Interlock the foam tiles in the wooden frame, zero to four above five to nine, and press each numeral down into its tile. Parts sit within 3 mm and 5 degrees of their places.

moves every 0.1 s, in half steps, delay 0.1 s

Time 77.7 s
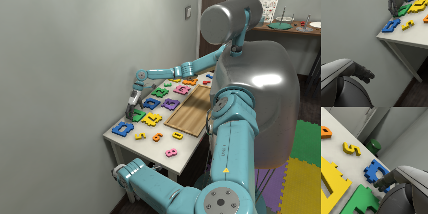C537 R452681480499600498445498417096t515487623i521604625m504606624e533635512 L458664351500600500569500427096t515512623i521394624m504394625e522587288

Ri500505498m500502500
R501500496m500501500
R502500486500498500500
R506500478
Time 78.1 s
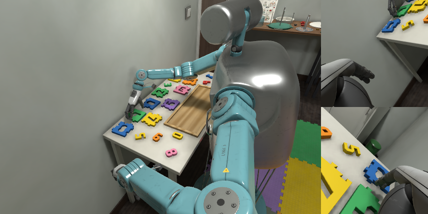C537 R452681480499600498445498417096t515485621i521607624m504610624e533635512 L458664351500600500569500427096t515512623i521394624m504394625e522587288

R505502486
R501504501
R498506517
R495504523
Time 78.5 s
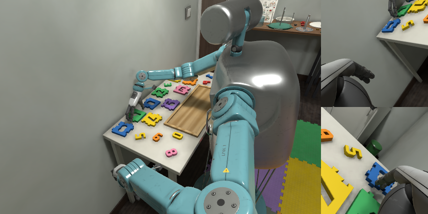C537 R453681477499600498445498416096t515485621i521607624m504610623e533636511 L458664351500600500569500427096t515512623i521394624m504394625e522587288

R497502516
R499500507
hold
hold
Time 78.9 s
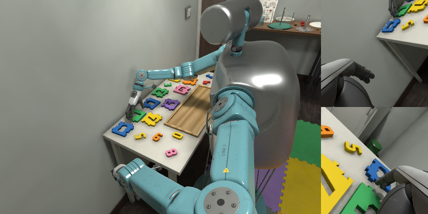C537 R452682481499600498445498416096t515485621i521608623m504610623e533635512 L458664351500600500569500427096t515512623i521394624m504394625e522587288

R499510499499500501500
R497520497
R497520497499498501500
R499516499
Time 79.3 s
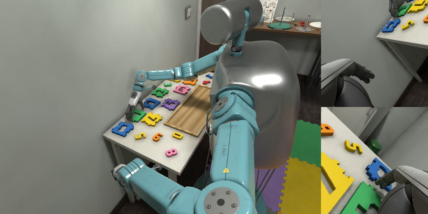C537 R452684480499600497445497416096t515485621i521608623m504610623e533636511 L458664351500600500569500427096t515512623i521394624m504394625e522587288

hold
hold
hold
Rt500504502i500493502m500495502
hold
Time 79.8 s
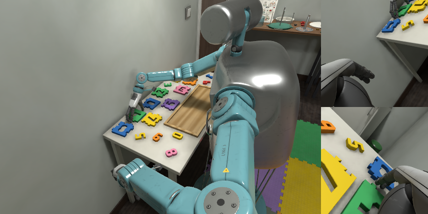C537 R452686480498600497446496416096t515485621i521608623m504610623e533637510 L458664351500600500569500427096t515512623i521394624m504394625e522587288

Rt500504502
Rt500504501i501499499m500496500
Rt500499500i501505499m500495500
Rm500495500
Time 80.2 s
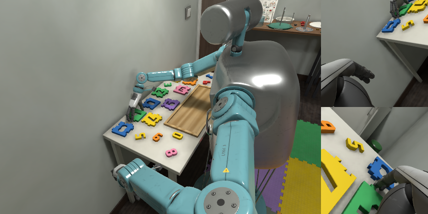C537 R452686480498600497446496416096t515487623i521598626m504605625e533637510 L458664351500600500569500427096t515512623i521394624m504394625e522587288

Rm500494500
Rm500495500
Rm500495500
Rm500495500
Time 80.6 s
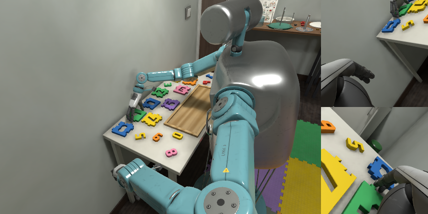C537 R452686480498600497446497416096t515486622i521602626m504597625e533637510 L458664351500600500569500427096t515512623i521394624m504394625e522587288

Rm500495500
Rm500495500
Rm500495500
Rm500495500
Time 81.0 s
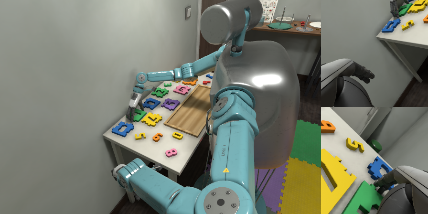C537 R452686480498600497446497416096t515486622i521602626m504592625e533637510 L458664351500600500569500427096t515512623i521394624m504394625e522587288

Rm500495500
Rt500504501i500501500m499500500
Rt500505502m500501500
hold
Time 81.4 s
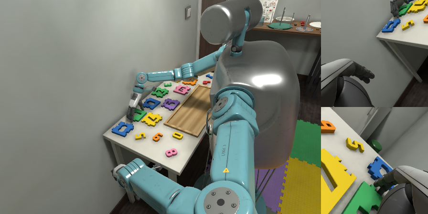C537 R452686480498600497446497416094t515486622i521602625m504589625e533637510 L458664351500600500569500427096t515512623i521394624m504394625e522587288

Ri500499500m500499500
Rt500502501m500498500
hold
R500488500
R500466500
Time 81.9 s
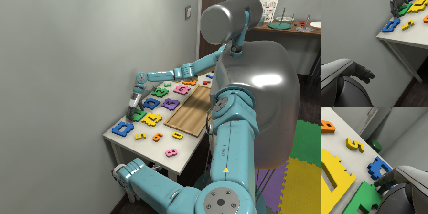C537 R452686480498600497446497416092t515488623i521601625m504590625e533636511 L458664351500600500569500427096t515512623i521394624m504394625e522587288

R506450503
R516450506m500498500
R535462512
R558476520t499502500
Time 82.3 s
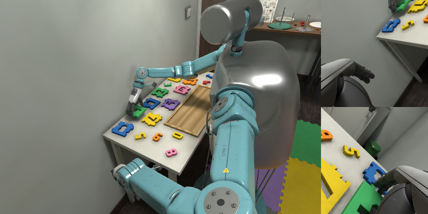C537 R453677481498600497446497416092t515488623i521601625m504590625e534635514 L458664351500600500569500427096t515512623i521394624m504394625e522587288

R582486528
R604494537
R618500542t499504502i500497501m500494500
R625502543
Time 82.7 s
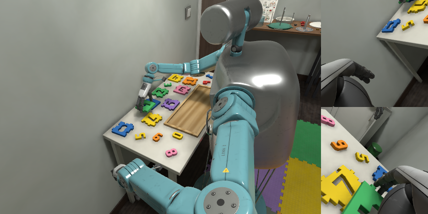C537 R470673487498600497446497416091t515489623i521601625m504590625e550638525 L458664351500600500569500427096t515512623i521394624m504394625e522587288

R628500543500500497500i500497500e625474562
R627500545
R627500545
R628502546t500504501
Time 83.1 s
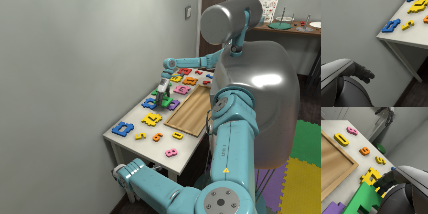C537 R500673497498600498446497416088t514489623i521597626m504588626e584629540 L458664351500600500569500427096t515512623i521394624m504394625e522587288

R618500542
R600500536
R585500528
R582500526500498497500e499316510
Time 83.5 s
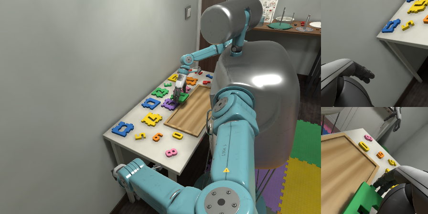C537 R522673505498600497446497416088t515490624i521598626m504587626e600609546 L458664351500600500569500427096t515512623i521394624m504394625e522587288

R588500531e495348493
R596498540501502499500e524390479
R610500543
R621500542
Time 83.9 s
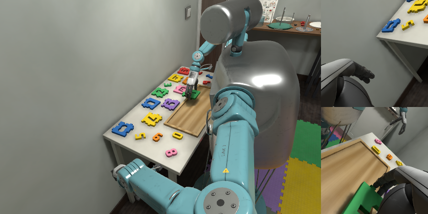C537 R544673512499600498445498416087t515490624i521598626m504587626e604572544 L458664351500600500569500427096t515512623i521394624m504394625e522587288

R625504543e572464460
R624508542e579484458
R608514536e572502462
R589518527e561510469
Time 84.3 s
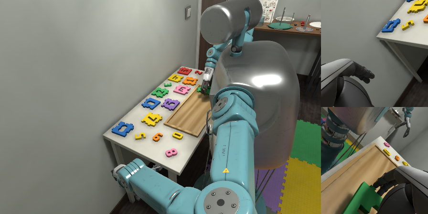C537 R566674520499600498445498416087t515490624i521598626m504587626e617568537 L458664351500600500569500427096t515512623i521394624m504394625e522587288

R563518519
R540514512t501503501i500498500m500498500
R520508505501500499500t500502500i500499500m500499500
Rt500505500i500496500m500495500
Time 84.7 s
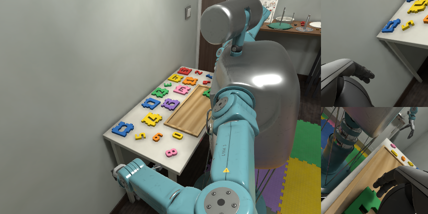C537 R581677525499600498446497416082t515493624i521597626m504584625e625570532 L458664351500600500569500427096t515512623i521394624m504394625e522587288

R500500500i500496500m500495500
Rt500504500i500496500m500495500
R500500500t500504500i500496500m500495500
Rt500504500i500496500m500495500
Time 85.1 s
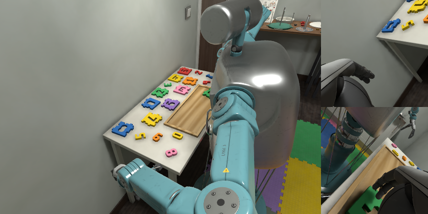C537 R582677525499600498445498416072t515498625i521593626m504579625e626570532 L458664351500600500569500427096t515512623i521394624m504394625e522587288

Rt500502500i500500499m500506501
R500498500t500495500i500507500m500520500
R500496500t500489499i500512500m500525500
R500496500t500485497i500516498m500525498e508502494
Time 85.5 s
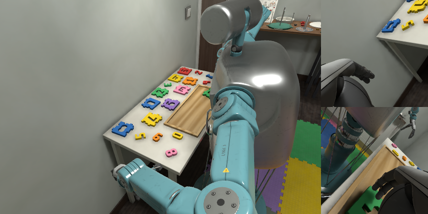C537 R582677525499600498445498416072t515501625i521592625m504583626e626570532 L458664351500600500569500427096t515512623i521394624m504394625e522587288

Rt500487496i500512496m500518497
Ri500507497
hold
Rt500500501i500501500m500500501
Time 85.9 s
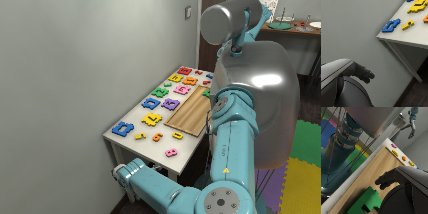C537 R582677525499600498445498416096t515485621i521608623m504609624e627570531 L458664351500600500569500427096t515512623i521394624m504394625e522587288

R496502499500504500500t500503501i500499500m500498500
R489506498499508501500t500501500i500499500m500499500
R477510495499516501500e511520499
R467514495499522501500t500499500e514528499
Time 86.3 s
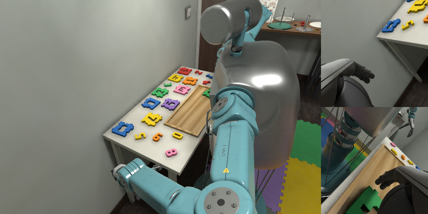C537 R581677525499600498443498418096t515486622i521608622m504608624e627570532 L458664351500600500569500427096t515512623i521394624m504394625e522587288

R470514494500520503500e510526501
R479512497500514503500e507518501
R490508499499508501500
hold
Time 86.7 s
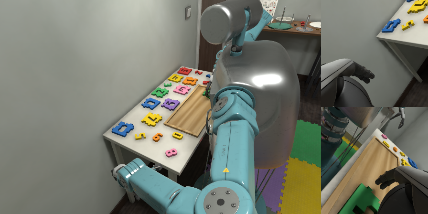C537 R575680524497600498432497426096t515485622i521608622m504609623e629575532 L458664351500600500569500427096t515512623i521394624m504394625e522587288

hold
hold
R500510497
R501520496501502501500
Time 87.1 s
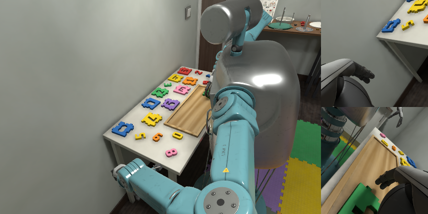C537 R574681524497600497432496427096t515485622i521608622m504609623e629576532 L458664351500600500569500427096t515512623i521394624m504394625e522587288

R501520499
R501516499
R500510500
hold
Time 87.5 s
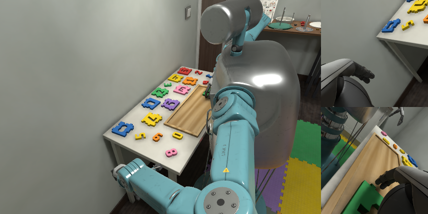C537 R574685523496600498431496428096t515485622i521608622m504609623e628579533 L458664351500600500569500427096t515512623i521394624m504394625e522587288

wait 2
Rt500505502i500498502m500496502
hold
Rt500505502i500496502
Rt500504501i500494502m500496500
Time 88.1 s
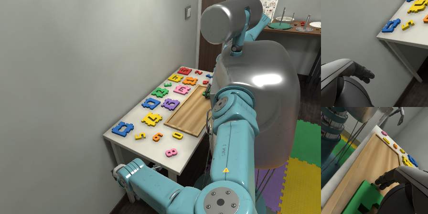C537 R574685523496600498431496428096t515488623i521608623m504606625e628579533 L458664351500600500569500427096t515512623i521394624m504394625e522587288

Rm500495500
Rt500506501m500495500
Rt500501500m500495500
Rm500495500
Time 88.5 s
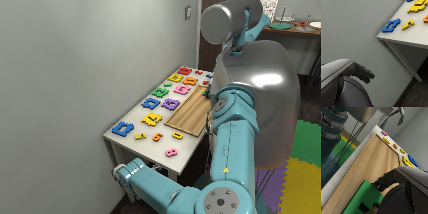C537 R574685523496600498431496428095t515492624i521603625m504601625e628579533 L458664351500600500569500427096t515512623i521394624m504394625e522587288

Rm500495500
Rm500495500
Rm500495500
Rm500495500
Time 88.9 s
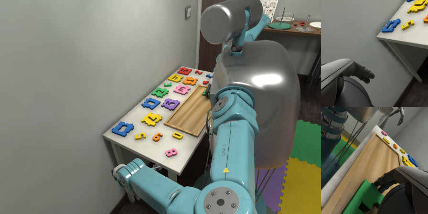C537 R574685523496600498431496428092t515492624i521603625m504595625e628579533 L458664351500600500569500427096t515512623i521394624m504394625e522587288

Rt500504501i500498501m500499500
Rt500506501i500497501
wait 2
R500484500m500499500
R500470500
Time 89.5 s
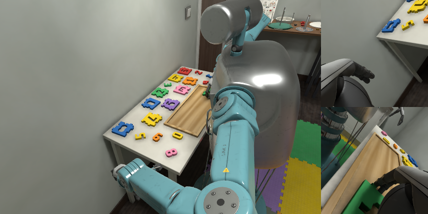C537 R574685523496600498431496428089t515494624i521602626m504594625e628579533 L458664351500600500569500427096t515512623i521394624m504394625e522587288

R506468503500496500500
R513474504499488499500
R523484510500480497500
R529492513503476497500
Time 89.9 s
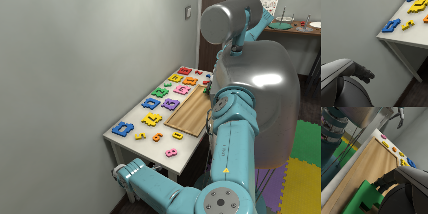C537 R576679524497600498434496425088t515494624i521602626m504594625e630575530 L458664351500600500569500427096t515512623i521394624m504394625e522587288

R526498510503480497500
R516500506501486499500
R509502502
hold
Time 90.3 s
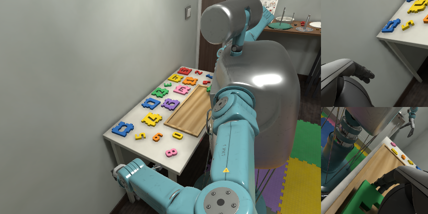C537 R581678526499600499445498416088t515495624i521601626m504594625e630574530 L458664351500600500569500427096t515512623i521394624m504394625e522587288

R500500500
hold
hold
R501506496499500501500
R501514493497498503500
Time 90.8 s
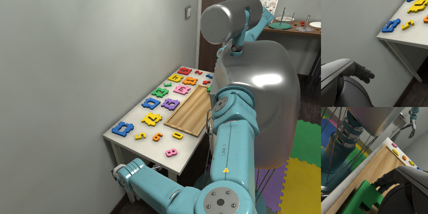C537 R581678526499600499446498416088t515495624i521601626m504594625e630574530 L458664351500600500569500427096t515512623i521394624m504394625e522587288

R500518494497498503500
R499520499
R500516500
R499510499
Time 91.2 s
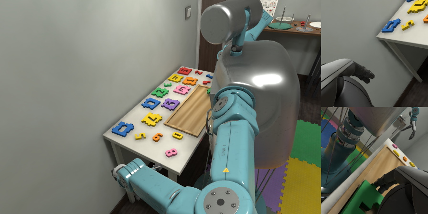C537 R581681525497600497447496415087t515495624i521601626m504594625e629577532 L458664351500600500569500427096t515512623i521394624m504394625e522587288

Ri500497500m500499500
R500502500
hold
hold
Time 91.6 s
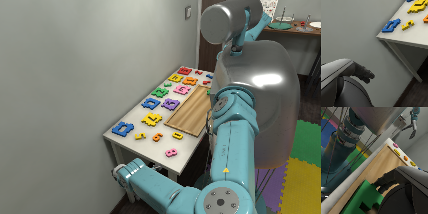C537 R581683525497600497447496416087t515495624i521600626m504593625e629578532 L458664351500600500569500427096t515512623i521394624m504394625e522587288

Ri500499500
Rt500501500
Rt500499500i500501500m500501500
Rt500498500i500502500m500502500
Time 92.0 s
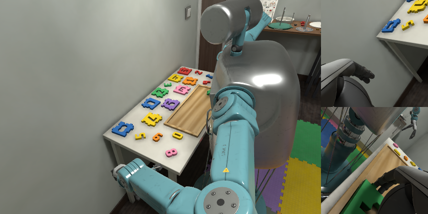C537 R581683525497600497447496416087t515495624i521600625m504593625e629578532 L458664351500600500569500427096t515512623i521394624m504394625e522587288

Rt500497500i500502500m500503500
Rt500497500i500502500m500503500
Rt500495499i500505499m500507500
Rt500495499i500505498m500512500
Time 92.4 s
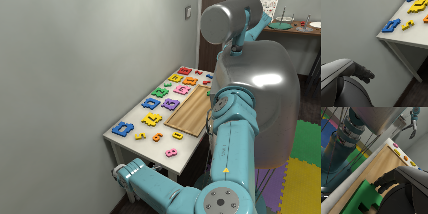C537 R581683525497600497447496416093t515492624i521603625m504596625e629578532 L458664351500600500569500427096t515512623i521394624m504394625e522587288

Ri500503499m500510500
Ri500501499
hold
Ri500501500
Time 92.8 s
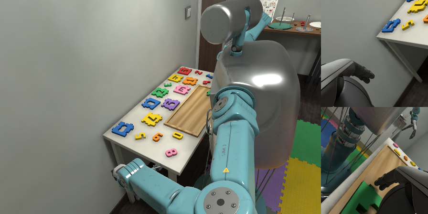C537 R581683525497600497447496416096t515487623i521606624m504607625e629578532 L458664351500600500569500427096t515512623i521394624m504394625e522587288

hold
hold
R500492500
R500486500
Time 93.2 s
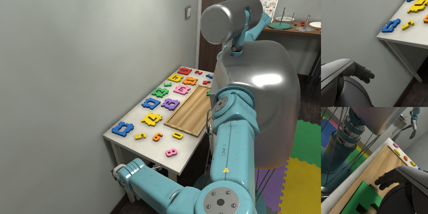C537 R581683525497600497447496416096t515487623i521607624m504607625e629577532 L458664351500600500569500427096t515512623i521394624m504394625e522587288

R495490493
R492496488499500501500
R489500485
R491502486
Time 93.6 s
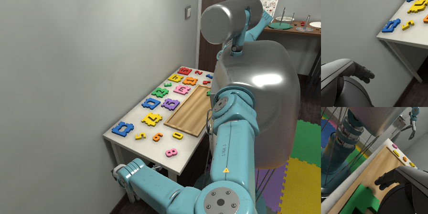C537 R580681524497600497447496416096t515487623i521607624m504607625e629576532 L458664351500600500569500427096t515512623i521394624m504394625e522587288

R495504490
R498508496
R500508500
R499502501
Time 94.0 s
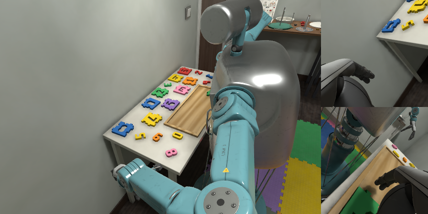C537 R579682521497600497447495416096t515487623i521607624m504607625e629577532 L458664351500600500569500427096t515512623i521394624m504394625e522587288

R500490500
R501478501
R501472501
R500474500
